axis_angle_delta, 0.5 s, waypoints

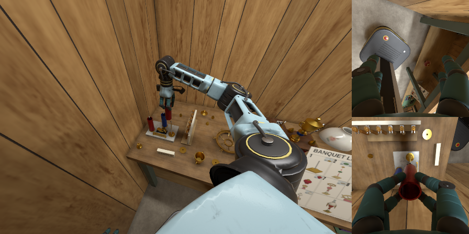R 516 -358 1040, -1 0 -100, -51 86 1, 14, tips 19 -15 130, 19 15 130, -19 14 130, -19 -15 130. L 239 171 793, 11 -37 -92, 67 -65 35, 112, tips 19 66 131, 19 -66 131, -19 -66 131, -19 66 131. Base. Head -42 45. Camera 113 -55 1458, 53 -47 -71, -67 -74 0

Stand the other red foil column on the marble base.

right position: -1.3 -0.9 -9.2; rotation: -0.32 -0.86 0.41 0.1; gripper: 0.1; thumb: -0.1 0.9 -0.4; index: 0.0 -1.7 -0.8; middle: 0.1 -1.3 -0.5; ring: 0.1 1.7 -0.7
left position: 0.0 0.0 0.0
base: 0.0 0.0 0.0
